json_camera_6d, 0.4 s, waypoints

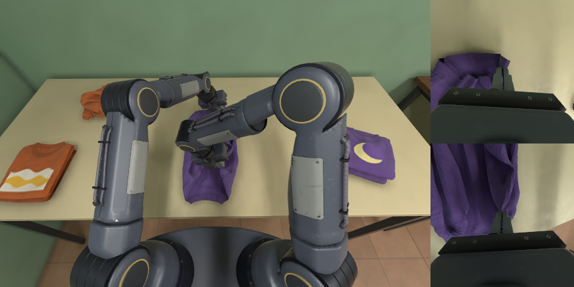R 19 75 693, 38 43 82, 92 -18 -33, 2. L 25 -158 870, 38 22 90, 93 -9 -37, 3. Base. Head 0 54. Camera 680, 0 -58 -81
{"right": {"position": [0.019, 0.075, 0.693], "rotation": [-0.007, -0.885, 0.465, 0.924, -0.183, -0.335], "gripper": 0.002}, "left": {"position": [0.025, -0.158, 0.870], "rotation": [-0.003, -0.970, 0.243, 0.926, -0.094, -0.366], "gripper": 0.003}, "base": [0.000, 0.000, 0.000], "head": [-0.002, 0.948]}

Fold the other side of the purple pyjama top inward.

{"right": {"position": [-0.007, 0.083, 0.705], "rotation": [-0.005, -0.887, 0.462, 0.882, -0.222, -0.417], "gripper": 0.002}, "left": {"position": [0.003, -0.152, 0.879], "rotation": [-0.004, -0.970, 0.245, 0.884, -0.118, -0.451], "gripper": 0.003}, "base": [0.000, 0.000, 0.000], "head": [-0.002, 0.948]}
